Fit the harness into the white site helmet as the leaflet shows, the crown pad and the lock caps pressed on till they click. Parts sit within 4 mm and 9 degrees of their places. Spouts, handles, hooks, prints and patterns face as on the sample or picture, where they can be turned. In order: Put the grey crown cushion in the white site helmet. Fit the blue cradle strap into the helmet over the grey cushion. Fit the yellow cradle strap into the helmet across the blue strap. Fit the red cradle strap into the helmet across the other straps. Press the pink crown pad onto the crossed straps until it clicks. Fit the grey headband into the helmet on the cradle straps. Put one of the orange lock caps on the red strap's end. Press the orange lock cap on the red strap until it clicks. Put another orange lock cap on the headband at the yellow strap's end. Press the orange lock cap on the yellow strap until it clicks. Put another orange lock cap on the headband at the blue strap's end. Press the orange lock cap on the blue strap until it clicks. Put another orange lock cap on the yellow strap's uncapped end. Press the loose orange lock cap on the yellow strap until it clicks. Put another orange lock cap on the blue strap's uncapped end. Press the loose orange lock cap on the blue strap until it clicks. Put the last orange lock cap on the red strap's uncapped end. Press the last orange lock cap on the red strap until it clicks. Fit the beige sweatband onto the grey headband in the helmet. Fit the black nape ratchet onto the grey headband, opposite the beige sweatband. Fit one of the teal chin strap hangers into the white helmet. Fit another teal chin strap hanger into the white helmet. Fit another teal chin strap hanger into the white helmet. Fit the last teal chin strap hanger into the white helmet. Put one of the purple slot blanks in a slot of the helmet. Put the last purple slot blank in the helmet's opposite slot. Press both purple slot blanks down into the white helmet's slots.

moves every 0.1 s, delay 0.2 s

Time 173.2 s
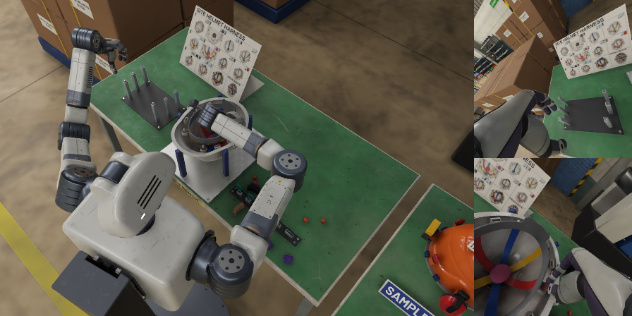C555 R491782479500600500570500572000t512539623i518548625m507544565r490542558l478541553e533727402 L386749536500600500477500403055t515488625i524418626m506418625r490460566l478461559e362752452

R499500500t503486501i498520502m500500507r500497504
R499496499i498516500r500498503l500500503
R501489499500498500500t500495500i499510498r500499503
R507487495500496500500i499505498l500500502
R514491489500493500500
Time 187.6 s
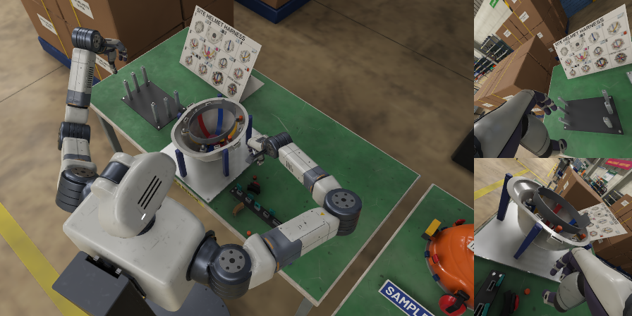C555 R515800460501600500445500584017t515524624i515569625m507544574r490540566l479539560e565730371 L386749536500600500477500403055t515488625i524418626m506418625r490460566l478461559e362752452

R500541500500488500500
R500527500501492500500e490517505
R500513500
hold
hold
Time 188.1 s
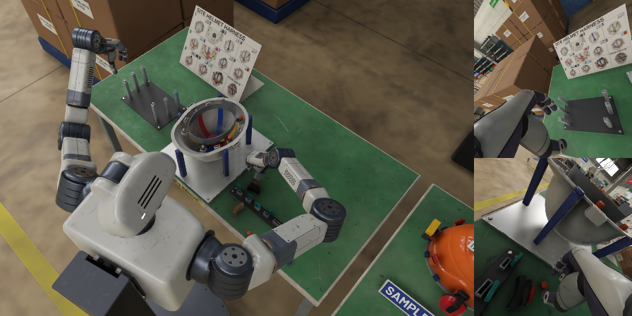C555 R515823460500600500428500570017t515524624i515569625m507544574r490540566l479539560e558745373 L386749536500600500477500403055t515488625i524418626m506418625r490460566l478461559e362752452

hold
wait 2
R501506501t500505500i500496500
R501511501499499500500
R501514501i500496500
R500511500t500504500i500496500
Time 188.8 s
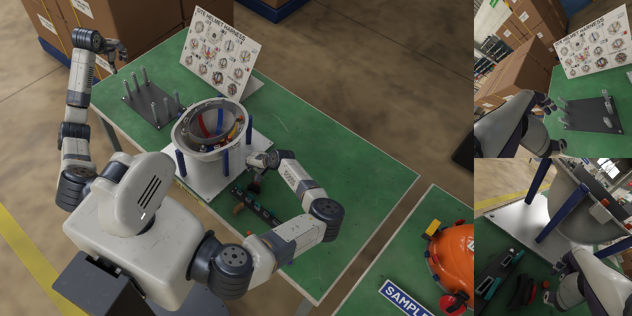C555 R515824460500600501428500569016t515525624i515569625m507544574r490540566l479539560e558746373 L386749536500600500477500403055t515488625i524418626m506418625r490460566l478461559e362752452

R500507500t500504500i500496500
Ri500496500
Rt500504500i500495500
Rt499504500i500495500
Rt499500500i500499500
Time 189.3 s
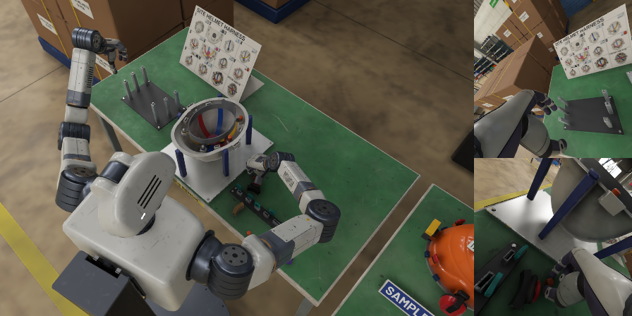C555 R515829460500600500427500569006t515532624i516562625m507544574r490540566l479539560e556749374 L386749536500600500477500403055t515488625i524418626m506418625r490460566l478461559e362752452

Rt501505498i501495498m500500499r500500499l500500499
Rt502511496i502490496m500500497r500500497l501500497
Rt502515495i502487495
Rt501513496m500500497r500500497l501501497
R500494500t501513496i502487496m500500497r500500497l501500497
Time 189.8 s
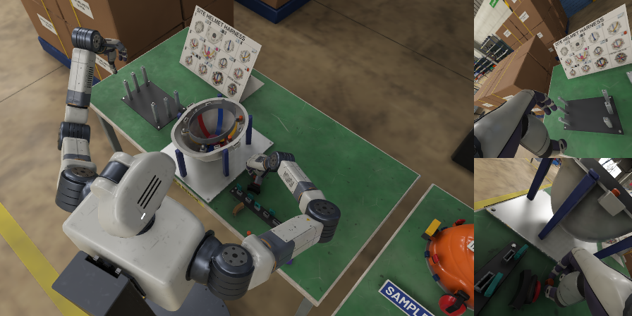C555 R515829460500600500427500569004t515533624i516560625m507544574r490540565l479539559e556749374 L386749536500600500477500403055t515488625i524418626m506418625r490460566l478461559e362752451

R500481500500499500500m500500497
R500465501500496500500m500500497r500500497l500500498
R500450501500494500500e512474499
R499442500500492500500m500500497r500501497l500500498e512470499
R499438500500492500500e511469499
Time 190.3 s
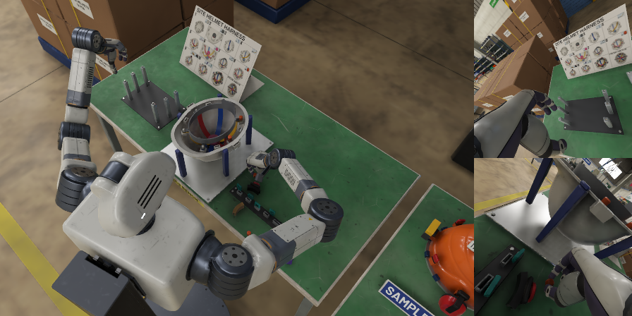C555 R515824460500600500427500568003t515534624i516559625m507544569r490540561l480539555e558746374 L386749536500600500477500403055t515488625i524418626m506418625r490460566l478461559e362752452

R494439500500491500500t502513496m500500497l500501498e507471502
R487441502500492501500m500500497r499501498e503472507
R475446504499491501500
R463453507499491500500
R453462508500491500500m500501499r500502499l500501499
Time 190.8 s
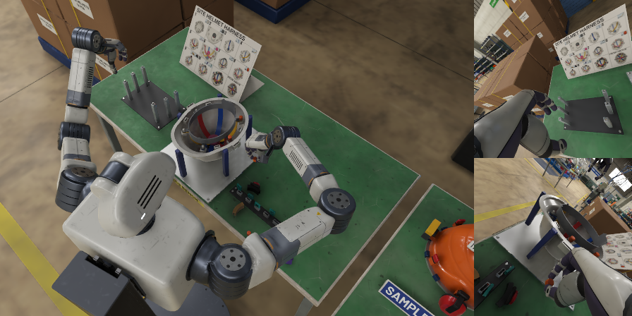C555 R513793461500600501418500557003t515534624i516559625m507544564r490541557l479540552e562731374 L386749536500600500477500403055t515488625i524418626m506418625r490460566l478461559e362752451

R447471509500492500500
R444475510500492500500e476487530
R443477510500492500500e472487532
R446482510500492500500e472488528
R449489509500493501500e470493528
